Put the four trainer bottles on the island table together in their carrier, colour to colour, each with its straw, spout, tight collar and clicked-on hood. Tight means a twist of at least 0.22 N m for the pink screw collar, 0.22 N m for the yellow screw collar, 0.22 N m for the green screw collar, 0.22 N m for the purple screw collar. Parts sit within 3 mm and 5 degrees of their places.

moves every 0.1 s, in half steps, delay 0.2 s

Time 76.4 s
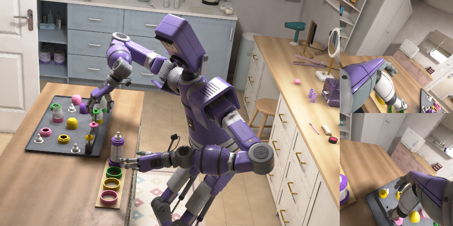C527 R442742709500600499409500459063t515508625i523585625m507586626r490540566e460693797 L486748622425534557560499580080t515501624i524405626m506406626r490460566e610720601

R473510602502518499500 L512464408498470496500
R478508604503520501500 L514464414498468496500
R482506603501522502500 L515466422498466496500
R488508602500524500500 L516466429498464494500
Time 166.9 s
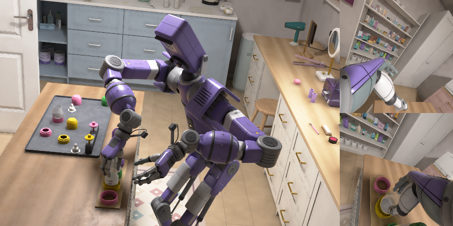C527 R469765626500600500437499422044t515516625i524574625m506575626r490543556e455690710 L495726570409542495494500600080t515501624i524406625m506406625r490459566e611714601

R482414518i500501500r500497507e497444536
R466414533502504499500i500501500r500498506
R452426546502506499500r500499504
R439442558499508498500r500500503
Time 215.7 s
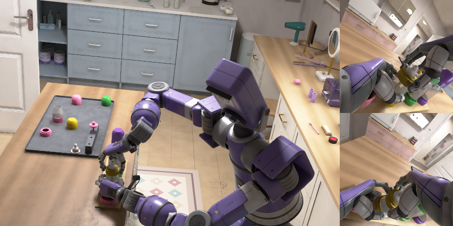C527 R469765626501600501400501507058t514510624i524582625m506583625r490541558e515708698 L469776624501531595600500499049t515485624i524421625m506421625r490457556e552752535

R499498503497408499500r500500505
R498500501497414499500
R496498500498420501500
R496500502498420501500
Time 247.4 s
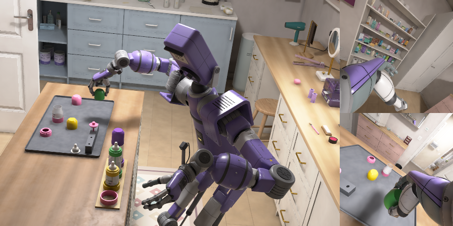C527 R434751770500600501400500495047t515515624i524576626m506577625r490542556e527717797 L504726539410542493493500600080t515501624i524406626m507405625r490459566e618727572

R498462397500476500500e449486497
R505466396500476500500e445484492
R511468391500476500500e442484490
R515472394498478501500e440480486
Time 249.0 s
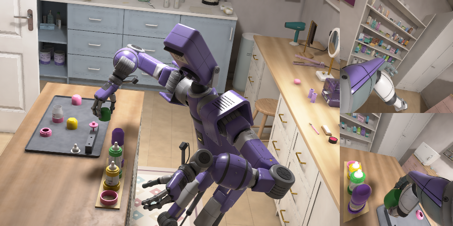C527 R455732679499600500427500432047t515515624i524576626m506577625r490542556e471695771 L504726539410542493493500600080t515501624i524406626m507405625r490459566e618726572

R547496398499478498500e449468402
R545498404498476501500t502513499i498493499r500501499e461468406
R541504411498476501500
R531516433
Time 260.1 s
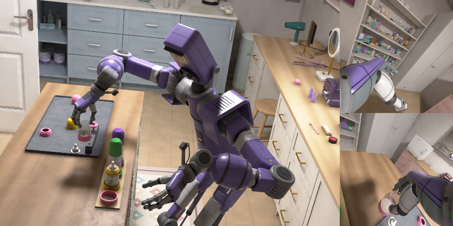C527 R436738663500600500417500445036t515520624i524571626m507572625r490543556e458698750 L504726539410542493493500600080t515501624i524406626m507405625r490459566e618726572

R551482408498480501500e480482415
R551484410498480501500
R551486410500482500500i498492498
R552486407500482500500
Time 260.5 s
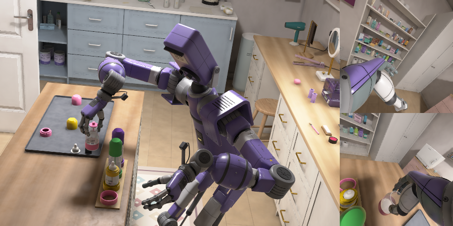C527 R447734643500600500426500433036t515520624i524571626m507572625r490543556e454694732 L504726539410542493493500600080t515501624i524406626m507405625r490459566e618726572

R551486410498482501500
R552488407498482501500e507484413
R551500410500480500500
R545520416500480500500
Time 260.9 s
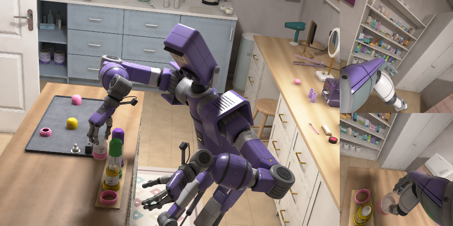C527 R459731623500600500435500424036t515520624i524570626m507572625r490543556e453692711 L504726539410542493493500600080t515501624i524406626m507405625r490459566e618726572

R536554435497486499500
R524582458497494499500
R511594478498498501500e501544482
R503592492
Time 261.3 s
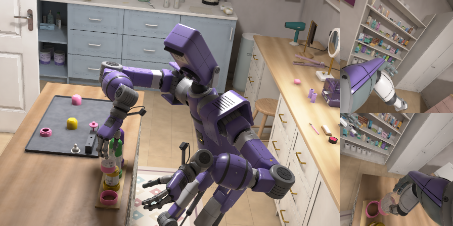C527 R468739607500600500445501417036t515520624i524570626m507572625r490543556e456697698 L504726539410542493493500600080t515501624i524406626m507405625r490459566e618726572

R502570499
R501552502
R500524500
hold
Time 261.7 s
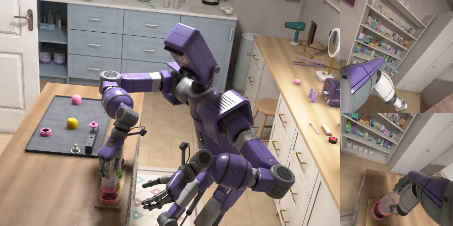C527 R469756605500600500445500416036t515520624i524570626m507572625r490543556e456705696 L504726539410542494493499600080t515501624i524406626m507405625r490459566e618726572

hold
hold
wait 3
R500514500
R498528501
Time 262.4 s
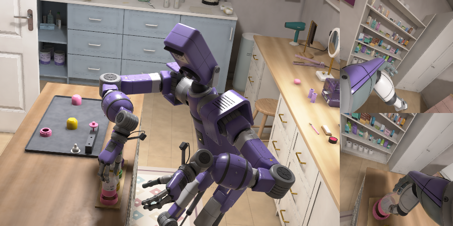C527 R469758605500600500445500416036t515520624i524570626m507572625r490543556e456706696 L504726539410542494493500600080t515501624i524406626m507405625r490459566e618726572

R501534502
R501532502
R500526500
R500522500
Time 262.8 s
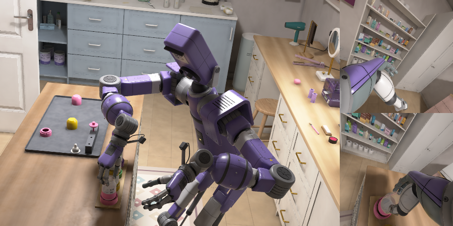C527 R469764605500600500445500416036t515520624i524570626m507572625r490543556e456710697 L504726539410542494493500600080t515501624i524406626m507405625r490459566e618726572

hold
hold
hold
Rt502510499i500495499m499495499
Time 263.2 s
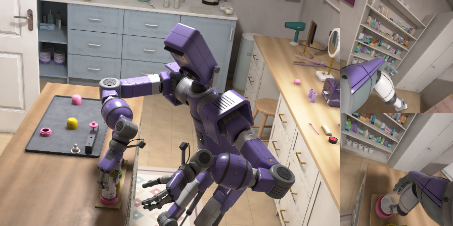C527 R469767605500600500445500416036t515520624i524570625m507572625r490543556e456712697 L504726539410542494493500600080t515501624i524406626m507405625r490459566e618726572

R500498500t501503500i500498500m500498500
Rt500499500i500501500m500501500
R500498500
Rt500499500i500502500m500502500
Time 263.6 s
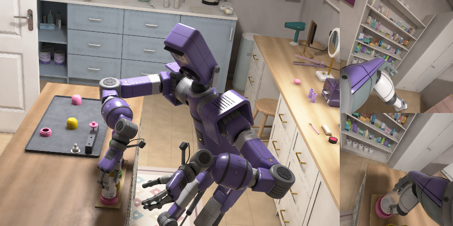C527 R469767605500600500445500416038t516518625i524571626m506572626r490543556e456712697 L504726539410542494493500600080t515501624i524406626m507405625r490459566e618726572

R500494500t500498500i500503500m500503500
R500474500e497476499
R497450503
R490426517t500501500i500502500m500501500r500499504
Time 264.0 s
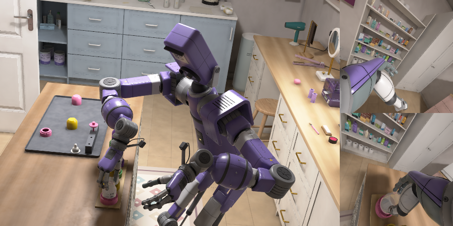C527 R469765605500600500445500416043t515517624i524574626m506575626r490543556e456709696 L504726539410542494493500600080t515501624i524406626m507405625r490459566e618726572

R480412536t500501500r500499505
R469422561500510500500r500499505
R459442578502518499500r500499505e489464572
R453460586502520499500r500499505e490472586
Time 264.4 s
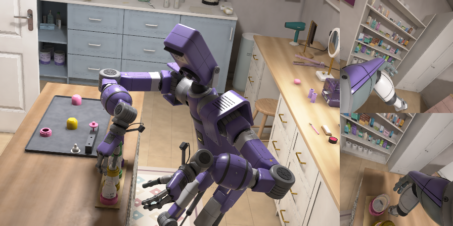C527 R464747615500600500441499419044t515517624i524576626m506576626r490541561e453701705 L504726539410542494493500600080t515501624i524406626m507405625r490459566e618726572

R450470594500522500500r500499504e495480593
R452480598500520500500
R453486600502518499500
R457496600502518499500
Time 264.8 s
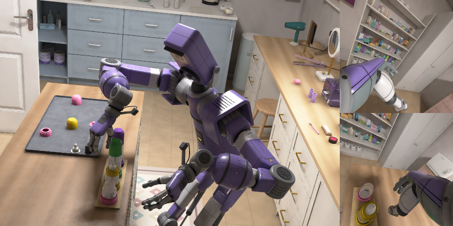C527 R454741633499600499431499428044t515517624i524576626m506576626r490540565e453697725 L504726539410542494493500600080t515501624i524406626m507405625r490459566e618726572

R462502602502516499500
R467506604502516499500e527508601
R470510605502516499500e535508600
R473516607500518500500e544512601
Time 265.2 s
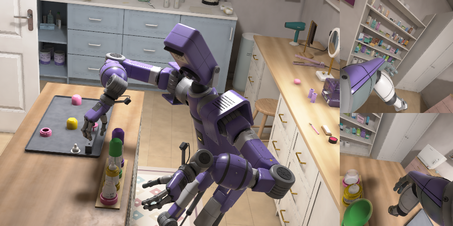C527 R446741655500600500422500437044t515517624i524576626m506576626r490540566e457699746 L504726539410542494493499600080t515501624i524406626m507405625r490459566e618726572

R475520608500518500500e552512593
R479522606502520499500
R481524605502520499500
R483526605502518499500
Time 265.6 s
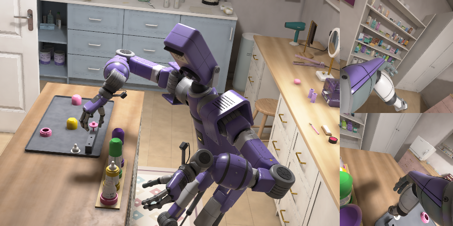C527 R441745678500600500414500448044t515517624i524576626m506576626r490540566e468701767 L504726539410542494493500600080t515501624i524406626m507405625r490459566e618726572

R484528604500518500500
R486530603500518500500
R488530602502516499500
R489528598502514499500
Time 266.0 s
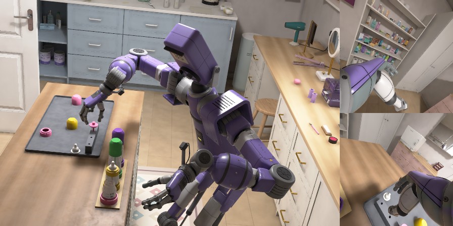C527 R438751701500600499408500460044t515517624i524576626m506576626r490540566e484704783 L504726539410542494493500600080t515501624i524406626m507405625r490459566e618726572

R491526588500514500500e568506539
R494520563500510500500e549508523
R496514543500506500500
R498506520
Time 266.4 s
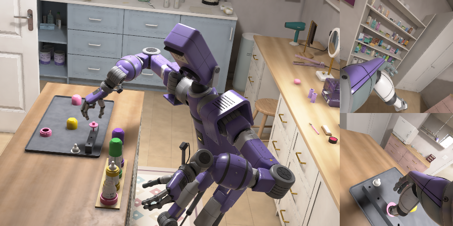C527 R436756720500600500405500469044t515517624i524576626m506576626r490540566e499705792 L504726539410542494493500600080t515501624i524406626m507405625r490459566e618726572

hold
hold
hold
hold
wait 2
